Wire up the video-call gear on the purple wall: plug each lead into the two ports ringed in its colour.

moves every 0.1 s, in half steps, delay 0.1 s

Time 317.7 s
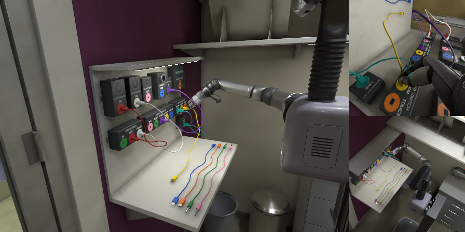C517 R517579537439566544446507416000t511528606i515540605m505537553r492536547e613556495

Rt502515496i500491497
Rt502516495i500488495
Rt502517494i502486494
Rt503519494i502485494
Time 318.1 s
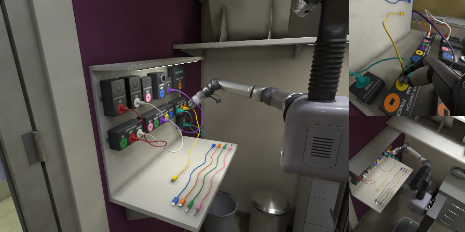C517 R517579536439566544446507416000t511530606i515542605m505537553r492536547e613556495

R488498503t502517494i499488494
R473498508t503519493i501484492
R461498515t504522492i503482491
R454498518t503522491i503483491
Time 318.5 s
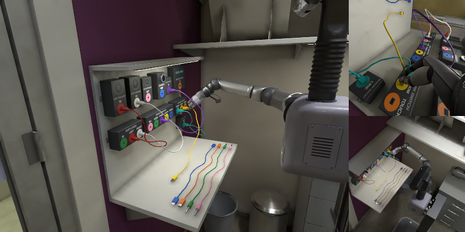C517 R516578537439566544446507416000t511532605i515538604m505537553r492536547e612556495

R458496517t503524490i504483490
R461498513
hold
hold
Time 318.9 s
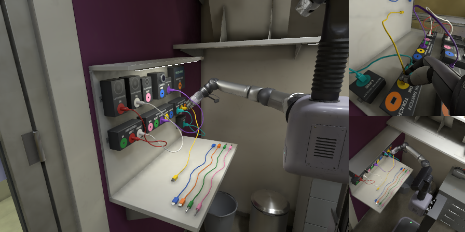C517 R515580538440567544446507416000t513533605i515536603m505537553r492536547e607557496

hold
R488504503500500498500 B500500500
Ri503486492
Rt499525489
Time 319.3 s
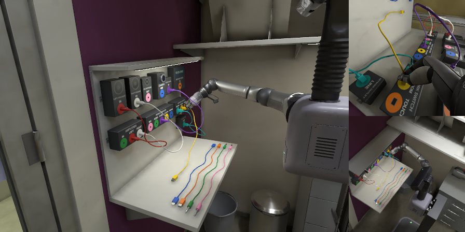C517 R514580538441567544446507416000t516532605i516534602m505537553r492536547e607557496

hold
Ri503485491
R492500501
R494500501
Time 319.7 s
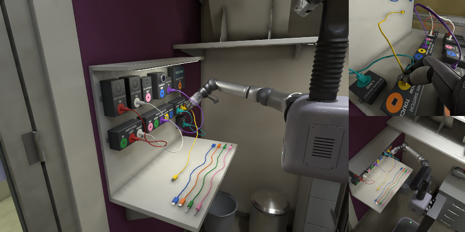C517 R514580538441568544446508416000t516532605i515535603m505537553r492536547e607557496

R494500499
R496500498
R498500498t500526489i504483490
R500500496
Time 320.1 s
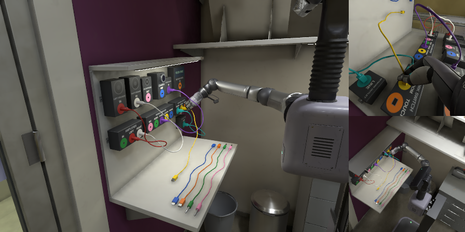C517 R514580538441568544446508416000t516531606i515536603m505537553r492536547e608557496

R500500498
R498498498
R492492495t500526489r499500499
R486484495t499520493i502488494m500501499
